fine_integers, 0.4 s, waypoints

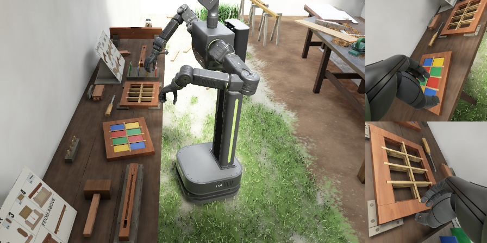R 347 -352 116, 0 -2 -100, 89 46 -1, 21, tips 13 23 105, 18 56 105, 3 56 105, -11 57 102, -23 59 92. L 397 357 268, 0 0 -100, -70 72 0, 39, tips 13 -14 105, 17 -65 106, 3 -65 105, -11 -66 102, -23 -68 92. Base. Camera 747 1710 1076, -25 -79 -55, -96 28 2
34741,-35162,11582,16175,26757,-268,2106,1258,2253,10457,1780,5598,10533,344,5641,10522,-1091,5708,10189,-2327,5861,9181,39729,35664,26769,11822,-29100,56,3925,1286,-1361,10475,1738,-6547,10574,344,-6545,10545,-1053,-6578,10199,-2270,-6780,9207,0,0,0

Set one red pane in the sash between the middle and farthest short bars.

30376,-43776,11609,23350,20922,-59,2123,1280,2319,10457,1776,5563,10563,341,5675,10473,-1094,5703,10191,-2316,5823,9176,39717,35660,26773,11820,-29098,57,3939,1299,-1345,10476,1735,-6550,10572,348,-6523,10542,-1050,-6566,10200,-2264,-6795,9205,1,-3,-1
